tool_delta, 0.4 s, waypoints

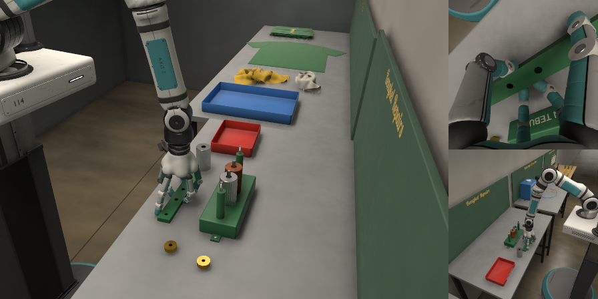R -106 663 876, 0 100 -1, 96 0 -28, 34, tips 0 -25 145, 89 -29 145, 14 20 145, -14 20 145, -89 -29 145. Base. Camera 676, 2 50 87, 100 -3 0

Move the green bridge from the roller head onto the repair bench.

R500500500500500500504t500498501i500500500m501502500r499502500l500500500 B500500500
